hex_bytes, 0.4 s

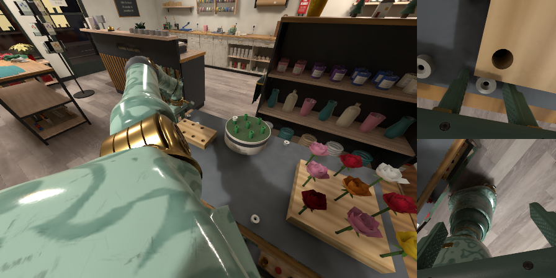R 336 209 -184, 0 100 0, 34 0 -94, 110. L -170 488 687, -1 100 1, -52 0 -85, 45. Base. Head 70 43. Camera 511, 0 68 74, 100 0 0

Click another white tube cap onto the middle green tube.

8008008008008008000007FA7FD806800800800FD7800800800800800
